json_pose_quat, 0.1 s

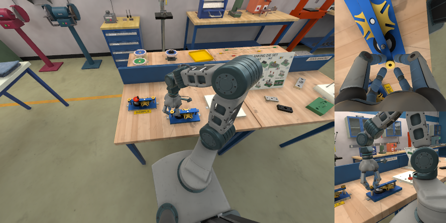R 440 -1 81, 0 0 -100, -29 96 0, 35, tips 0 -27 158, 27 0 158, 0 27 158, -27 0 158. Base. Camera 12 144 684, 58 -15 -80, -25 -97 0
{"arm": {"position": [0.440, -0.001, 0.081], "rotation": [0.001, -0.145, 0.989, 0.000], "gripper": 0.035, "thumb": [0.000, -0.027, 0.158], "index": [0.027, 0.000, 0.158], "middle": [0.000, 0.027, 0.158], "ring": [-0.027, 0.000, 0.158]}, "base": [0.000, 0.000, 0.000]}

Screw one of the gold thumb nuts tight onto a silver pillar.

{"arm": {"rotation": [0.001, -0.139, 0.990, 0.000], "gripper": 0.024, "thumb": [0.000, -0.021, 0.158], "index": [0.021, 0.000, 0.158], "middle": [0.000, 0.021, 0.158], "ring": [-0.021, 0.000, 0.158]}}
